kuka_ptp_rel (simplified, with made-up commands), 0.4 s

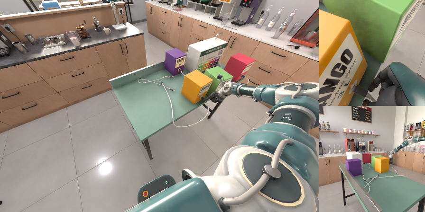R joints 74 79 -115 63 -58 31 -125, 473 -585 54, 29 58 -76, 27 -81 -51, 8, tips 15 30 125, 16 63 125, 7 44 69, -10 41 62, -22 40 56. Torso joints 832. Base. Camera 121 -37 686, 56 -24 -80, -40 -92 0

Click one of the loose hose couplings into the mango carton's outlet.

PTP_REL {A1 -0.45, A2 -0.30, A3 0.54, A4 -0.87, A5 0.99, A6 0.90, A7 -2.29}
GRIP(0.2)
SET_thumb({thumb_x -0.3, thumb_y 6.5, thumb_z -0.2})
SET_index({index_x 0.0, index_y -4.0, index_z 0.4})
SET_middle({middle_x 0.0, middle_y -0.3, middle_z 5.6})
SET_ring({ring_x 0.1, ring_y -0.1, ring_z 2.7})
SET_little({little_x 1.1, little_y -0.5, little_z 2.3})
